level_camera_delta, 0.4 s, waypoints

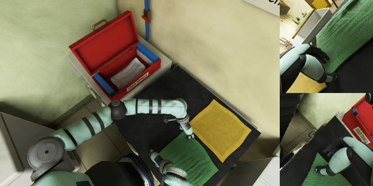R 26 821 13, 0 100 0, -62 0 78, 38, tips 13 14 104, 18 65 106, 3 65 105. L 192 821 143, 3 100 -4, -62 5 78, 38, tips 12 -14 104, 18 -65 105, 3 -65 105. Base. Camera 1693, -6 90 43, 100 7 0

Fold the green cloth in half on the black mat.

R500507500500500500500t500500500i500500500m500500500 L500508500500500500500t500500500i500500500m500500500 B500500500
